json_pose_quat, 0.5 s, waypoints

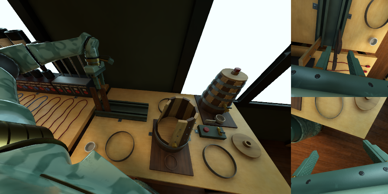R 374 -357 289, 1 0 -100, 81 -59 1, 110. L 409 485 245, -16 -7 -98, -91 -38 17, 40. Base. Head 29 45. Camera 146 39 595, 62 34 -71, 49 -87 0
{"right": {"position": [0.374, -0.357, 0.289], "rotation": [0.003, 0.891, 0.453, 0.004], "gripper": 0.110}, "left": {"position": [0.409, 0.485, 0.245], "rotation": [0.075, 0.828, -0.554, -0.045], "gripper": 0.040}, "base": [0.000, 0.000, 0.000], "head": [0.507, 0.788]}

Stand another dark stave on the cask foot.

{"right": {"position": [0.373, -0.358, 0.289]}, "left": {"position": [0.407, 0.480, 0.219], "rotation": [0.068, 0.824, -0.560, -0.049], "gripper": 0.025}}
